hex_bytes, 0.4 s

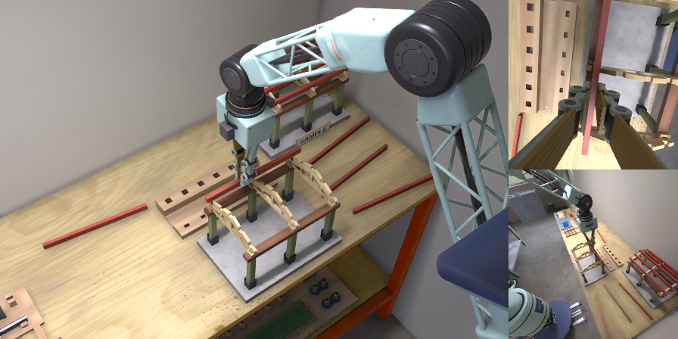R 5 1163 1009, 0 100 0, 60 0 -80, 8. Base. Camera 1379, 2 75 66, 100 -3 0

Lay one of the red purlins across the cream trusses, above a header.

7EE7F683D800800800FFD800800800
